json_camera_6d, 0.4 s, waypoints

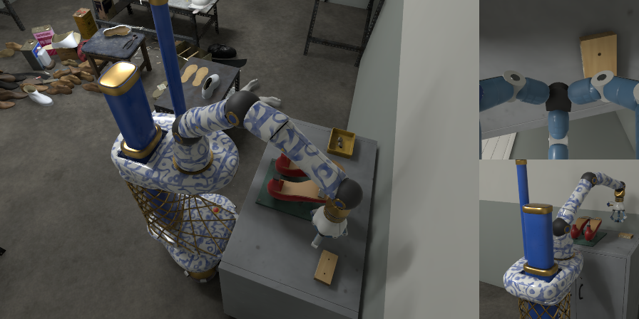R 249 232 901, -2 59 80, 39 74 -54, 18, tips 0 -18 131, 15 8 132, -14 7 132. Base. Camera 986, 2 -59 -81
{"arm": {"position": [0.249, 0.232, 0.901], "rotation": [0.921, -0.304, 0.244, 0.389, 0.745, -0.542], "gripper": 0.018, "thumb": [0.000, -0.018, 0.131], "index": [0.015, 0.008, 0.132], "middle": [-0.014, 0.007, 0.132]}, "base": [0.000, 0.000, 0.000]}

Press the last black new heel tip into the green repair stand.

{"arm": {"position": [0.227, 0.135, 0.913], "rotation": [0.522, -0.681, 0.513, 0.853, 0.436, -0.288], "gripper": 0.003, "thumb": [0.000, -0.010, 0.126], "index": [0.003, 0.002, 0.124], "middle": [-0.002, 0.000, 0.124]}, "base": [0.000, 0.000, 0.000]}
